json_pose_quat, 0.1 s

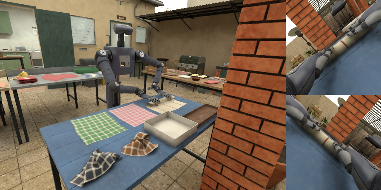R 430 106 -19, 47 12 -88, 85 22 48, 29, tips 55 104 74, 27 141 99, 4 153 102, -18 145 98, -39 121 87. L 423 285 -18, 47 -7 -88, -87 13 -47, 29, tips 56 -104 74, 27 -143 96, 4 -153 102, -17 -145 97, -39 -123 85. Base. Camera 1330 -852 529, -70 64 -32, 67 74 4
{"right": {"position": [0.430, 0.106, -0.019], "rotation": [0.153, 0.595, 0.764, 0.195], "gripper": 0.029, "thumb": [0.055, 0.104, 0.074], "index": [0.027, 0.141, 0.099], "middle": [0.004, 0.153, 0.102], "ring": [-0.018, 0.145, 0.098], "little": [-0.039, 0.121, 0.087]}, "left": {"position": [0.423, 0.285, -0.018], "rotation": [0.160, -0.634, 0.734, -0.185], "gripper": 0.029, "thumb": [0.056, -0.104, 0.074], "index": [0.027, -0.143, 0.096], "middle": [0.004, -0.153, 0.102], "ring": [-0.017, -0.145, 0.097], "little": [-0.039, -0.123, 0.085]}, "base": [0.000, 0.000, 0.000]}

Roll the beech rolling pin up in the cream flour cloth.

{"right": {"position": [0.443, 0.107, -0.021], "rotation": [0.148, 0.596, 0.765, 0.193], "gripper": 0.028, "index": [0.027, 0.140, 0.100], "little": [-0.039, 0.119, 0.089]}, "left": {"position": [0.437, 0.286, -0.019], "rotation": [0.156, -0.635, 0.735, -0.183], "gripper": 0.030, "index": [0.027, -0.144, 0.096], "middle": [0.004, -0.152, 0.102], "little": [-0.039, -0.121, 0.087]}}
